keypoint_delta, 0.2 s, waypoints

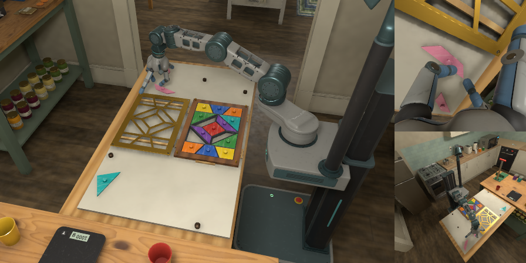R -200 990 1379, -12 99 8, -83 -15 54, 26, tips 0 -23 158, 124 0 138, 0 22 158, -124 0 138. Base. Camera 1894, 0 70 72, 100 0 0

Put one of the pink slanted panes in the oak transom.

R501490498500498491517503500t500500500i500500500m500499499r500500500 B500500500
